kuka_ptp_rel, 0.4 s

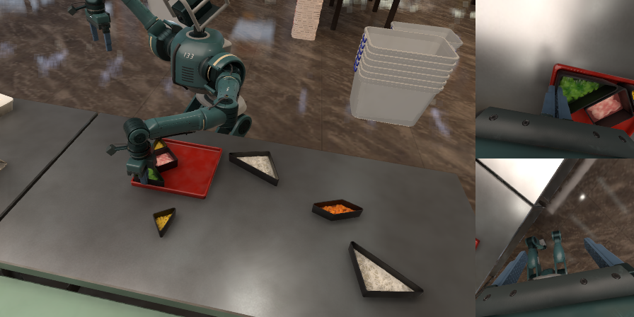R joints 151 36 -118 97 -43 99 -128, 378 -175 255, 0 0 -100, 0 -100 0, 110. L joints 100 51 -96 63 -82 97 -40, 545 405 34, -5 -5 -100, -79 -61 7, 2. Torso joints 256. Base. Camera 892 1172 837, -54 -54 -65, -75 66 7

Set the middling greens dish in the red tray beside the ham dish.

R: PTP_REL {A1 -0.05, A2 -0.08, A3 0.00, A4 -0.09, A5 0.01, A6 0.01, A7 -0.02}
L: PTP_REL {A1 -0.15, A2 -0.13, A3 -0.13, A4 -0.06, A5 -0.17, A6 -0.17, A7 0.47}
L: GRIP(19.4)
